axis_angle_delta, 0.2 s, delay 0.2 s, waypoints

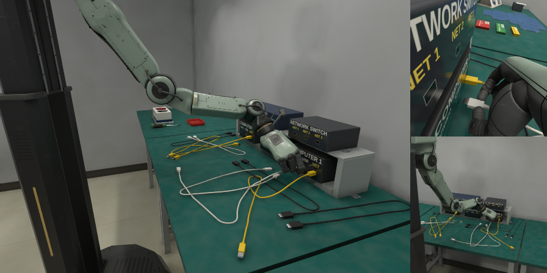R 760 -111 839, 42 6 -91, 12 -99 0, 2, tips 22 42 128, 24 71 131, 8 54 75, -14 52 67. Base. Camera 392 -838 1211, 6 95 -30, 100 -7 -2

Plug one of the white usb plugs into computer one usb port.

position: 0.2 0.0 0.1; gripper: 0.0; thumb: 0.2 1.1 -0.5; index: 0.2 -1.2 -0.6; middle: 0.0 0.0 0.0; ring: 0.0 0.0 0.0
base: 0.0 0.0 0.0
